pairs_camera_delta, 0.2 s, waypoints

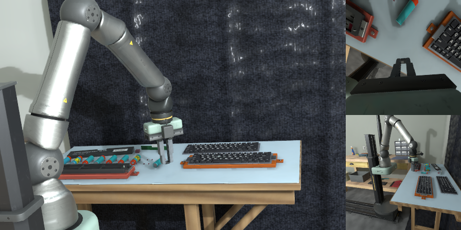R -20 136 1602, 10 97 23, 91 -18 36, 14. Camera 548, -10 -97 -23

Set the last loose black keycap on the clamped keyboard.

position x=+28 y=-7 z=+15 rotation rx=+2.2 ry=+21.3 rz=+5.0 grip=-3
